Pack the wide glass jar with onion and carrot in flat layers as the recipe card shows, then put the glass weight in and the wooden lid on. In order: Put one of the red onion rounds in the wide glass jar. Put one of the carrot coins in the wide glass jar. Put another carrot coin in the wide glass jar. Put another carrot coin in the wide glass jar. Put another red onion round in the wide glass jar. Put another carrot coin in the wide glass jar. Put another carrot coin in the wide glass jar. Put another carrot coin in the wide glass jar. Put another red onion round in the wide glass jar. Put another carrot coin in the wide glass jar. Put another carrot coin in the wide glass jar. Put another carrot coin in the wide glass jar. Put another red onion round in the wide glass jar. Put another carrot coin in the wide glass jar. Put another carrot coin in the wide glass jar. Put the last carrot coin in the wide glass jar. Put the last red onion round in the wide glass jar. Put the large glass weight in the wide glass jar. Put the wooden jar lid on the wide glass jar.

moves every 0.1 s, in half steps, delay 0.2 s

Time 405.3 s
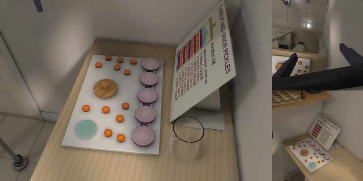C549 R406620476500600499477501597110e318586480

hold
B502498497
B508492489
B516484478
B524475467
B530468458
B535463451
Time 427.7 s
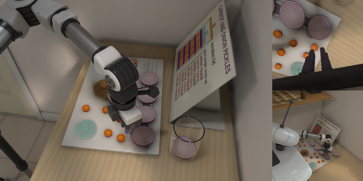C549 R490660352501600501548500412015e422588412

R496504501
hold
hold
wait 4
R501510503500500500527e501514504
R503520503
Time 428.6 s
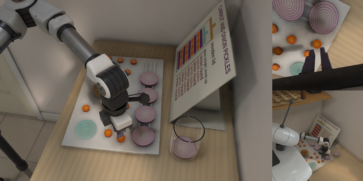C549 R487664352500600500548500412015e421589413

R503528503
R504528501
R502526501
R502526501
R501528503
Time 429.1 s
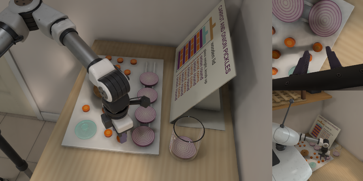C549 R488669353500600500548500412042e422592414

R501530503
R502520501
hold
hold
R500506500500500500476
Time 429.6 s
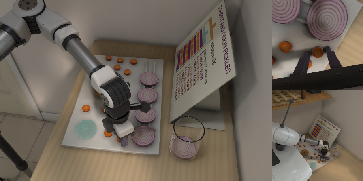C549 R488675353500600500548500412042e423595414

hold
hold
hold
hold
hold
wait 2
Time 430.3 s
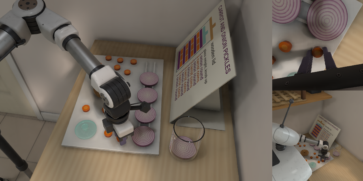C549 R488675353500600500548500412028e423595414

R500488500
R500456500
R513420494499500502500
R533398486499500504500
R563402474495500507500
R591418460494500511500
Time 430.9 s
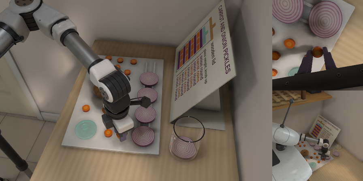C549 R490664353500600500548500412027e423589412

R610432454493500513500
R616438456494502511500
R618452472495500507500
R619474494497500501500
R608496507
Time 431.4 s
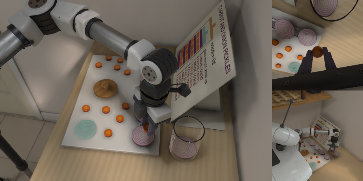C549 R512646344490599495548500412027e441586398

R585506511
R554506509
R523504506
R505504504
hold
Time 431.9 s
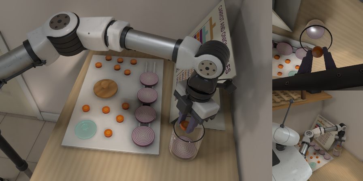C549 R536643344489599494548500412027e457590379

hold
hold
R500524500
R498548499
R498564499
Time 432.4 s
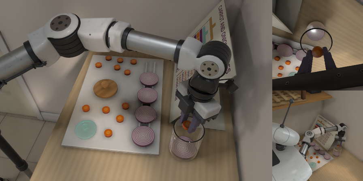C549 R536644344489599494548500412027e457590380

R499566497
R497570497
R496568499
R498558499
R498546499
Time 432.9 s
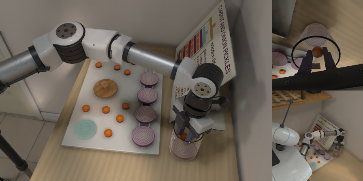C549 R535661344489599494548500412027e457597382

R500526500
hold
hold
hold
R498500499500500500510
R498500499500500500505
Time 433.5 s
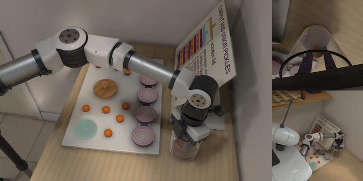C549 R535669344489599494548500412027e458601383

hold
hold
hold
hold
R502494501
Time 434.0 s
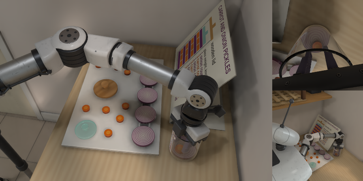C549 R535669344489599494548500412032e457601383

R504462501
R506424502
R506396502
R500388506500502500500
R474408520501516498500
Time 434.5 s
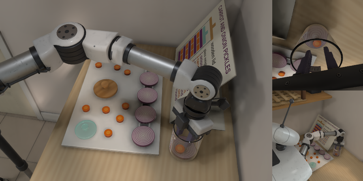C549 R536658344489599494548500412032e457598382

R440438538503532497500
R411480553504546495500
R398514559502554494500
R393536561502558494500e405514598
R395544560500558494500
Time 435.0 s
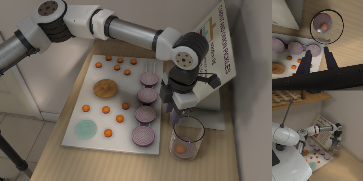C549 R523642353492600498525500403032e448586391

R396548558500558494500
R399550555500556494500
R410556549499546496500
R423560543499532497500
R442556530498518499500
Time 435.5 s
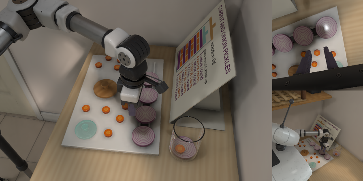C549 R497653367499600501474501403032e422591413

R464546519
R484526509499500502500
hold
hold
hold
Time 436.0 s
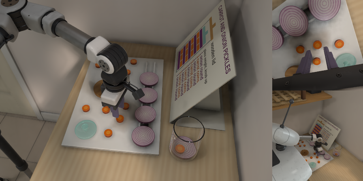C549 R486664373500600500464500407032e408597420

R500516500500500500510
R502532501
R503542499
R503540499
R503536499
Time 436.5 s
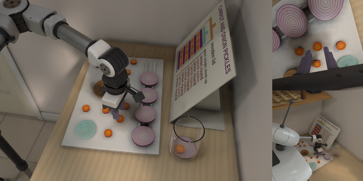C549 R486668373500600500464500407032e408599420

R500532500
R500520500
hold
hold
R500502500500500500476
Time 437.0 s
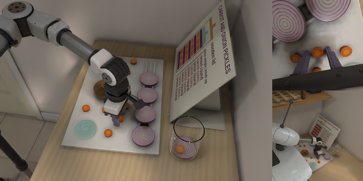C549 R487675373500600500464500407042e409603420

hold
hold
hold
hold
hold
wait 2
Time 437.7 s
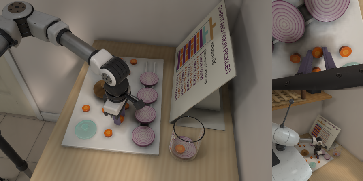C549 R486675373500600500463500407027e409603420

R499486502
R499456502
R511424493501502498500
R532404482499504497500
R560410468498508495500
R586430455496512492500
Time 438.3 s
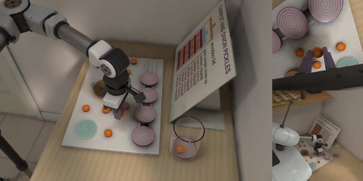C549 R489662372501600500462500407027e411596419

R605444444496514492500
R613450441497514490500
R611454440495512490500
R608460441495512490500
R605472444496510492500
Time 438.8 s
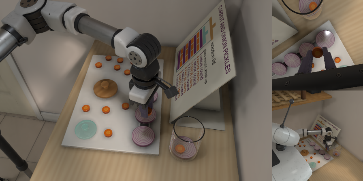C549 R512648360506600496453500412027e428592410

R602486447498506495500
R588498455499502496500
R568506465
R543506479
R520504492
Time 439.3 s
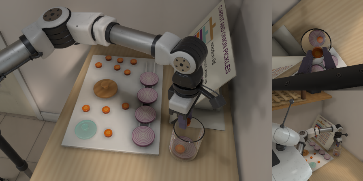C549 R537643346510599493448499415027e449592392

hold
hold
hold
R503524499
R505548498
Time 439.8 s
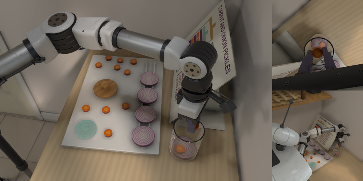C549 R541644344511599494448500415027e453593387

R506564496
R506566496
R505568498
R507566498
R507558498
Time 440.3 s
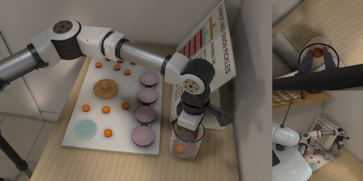C549 R542657343510599494448500415027e454599387

R505546498498500499500
R501526498
R500508500
hold
hold
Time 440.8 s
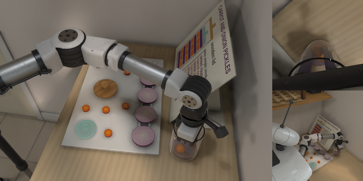C549 R543669343511599493448500415027e455605387

R500500500500500500510
R500500500500500500505
hold
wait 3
R499480502
R494444504
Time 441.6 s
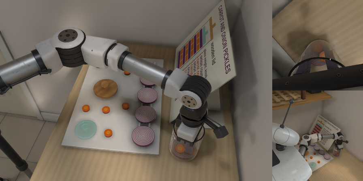C549 R543669343511599493448500415032e455605387

R490408505
R487388506502500501500
R469396510503512503500
R433422514503530503500
R401462520504548506500e444484561
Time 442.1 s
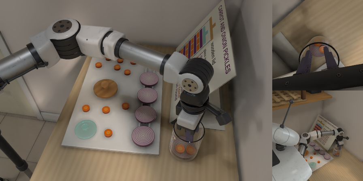C549 R542652344511599494448500415032e453597388

R382498526506558506500e434504572
R373528527506564506500
R368540529506568506500
R368544529508568507500
R371546528508566507500
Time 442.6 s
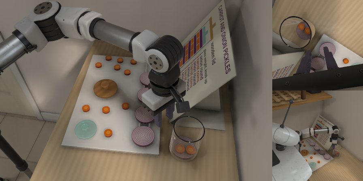C549 R517643349505600495418501443032e438593403

R378552526507560505500
R389558524505552504500
R410560519503536503500
R438556512
R466540507499504502500
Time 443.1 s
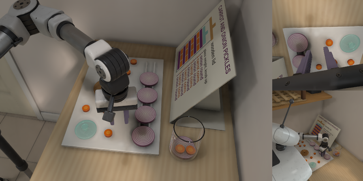C549 R483657357501600500400501498032e413600419

R486518503
hold
hold
R502518501500500500510
R504534501
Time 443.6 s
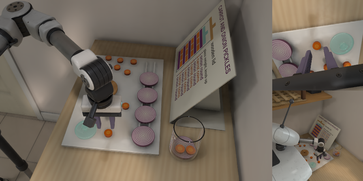C549 R477663358500600500400500502032e410603420

R504542501
R504540501
R502538501
R502532501
R500518500
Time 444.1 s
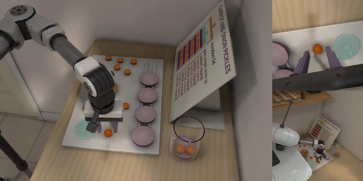C549 R478671358500600500400500502042e410606420

R500506500
hold
hold
R500502500500500500476
hold
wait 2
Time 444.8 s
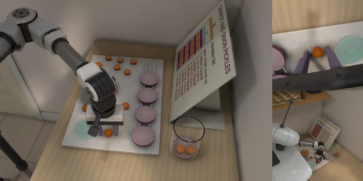C549 R478675358500600500400500502042e411608420

hold
hold
R500486500
R500454500
R513422498503500499500
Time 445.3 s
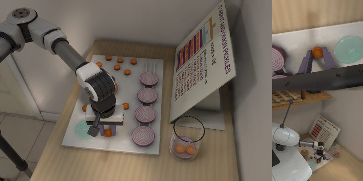C549 R478675358500600500400500502027e411608420

R536406494504500499500
R569412486506500500500
R600430483508500501500
R617446481509500499500
R622452480509500499500e596478435
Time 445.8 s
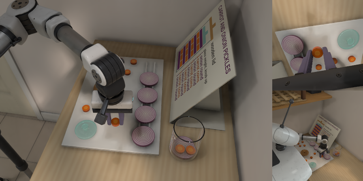C549 R488655357500600503400500502027e417598417

R624454481510500497500
R622460480510500497500
R617472481
R614488479505500498500
R599500485
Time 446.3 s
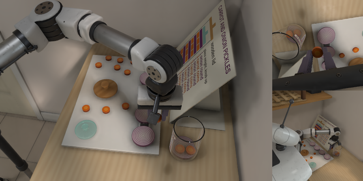C549 R522643351499599511400499502027e446591395

R579504488
R549506494
R522504497
R506504502
hold
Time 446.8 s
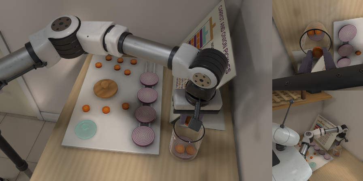C549 R539643348500599512400499502027e457592381

hold
hold
R501524503
R501548504503500499500
R502566507
R502566507504500499500
